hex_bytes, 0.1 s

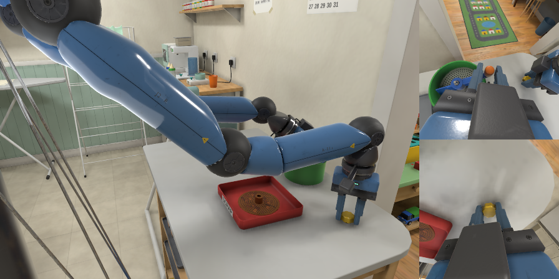R 338 459 578, 0 100 0, 88 0 -47, 30. L 321 362 739, 81 59 -5, -7 0 -100, 29. Base. Camera 476, -1 39 92, 100 2 0

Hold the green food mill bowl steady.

81A7F47747EC818800FFF821803778800800800B25800800800
